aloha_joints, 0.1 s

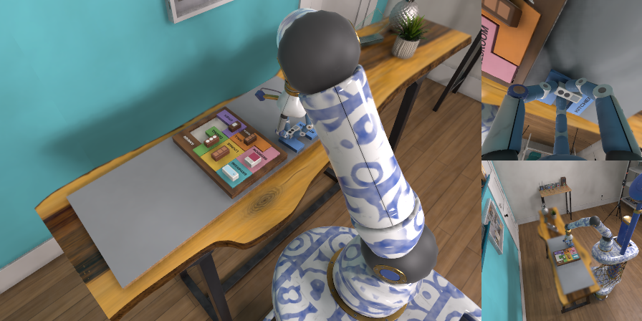R joints -19 32 -56 111 33 54 33, 441 -181 39, 0 -1 -100, 6 -100 1, 16, tips 0 -16 144, 15 7 143, -14 7 144. Torso joints 590. Base. Camera 65 325 658, 49 -41 -77, -66 -75 -2
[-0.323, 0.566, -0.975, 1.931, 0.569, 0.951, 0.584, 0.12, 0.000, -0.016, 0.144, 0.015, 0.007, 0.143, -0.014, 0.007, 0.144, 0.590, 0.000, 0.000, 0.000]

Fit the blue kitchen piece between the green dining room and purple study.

[-0.328, 0.561, -0.980, 1.928, 0.562, 0.958, 0.589, 0.01, 0.000, -0.008, 0.140, 0.000, 0.000, 0.137, -0.001, 0.000, 0.137, 0.590, 0.000, 0.000, 0.000]
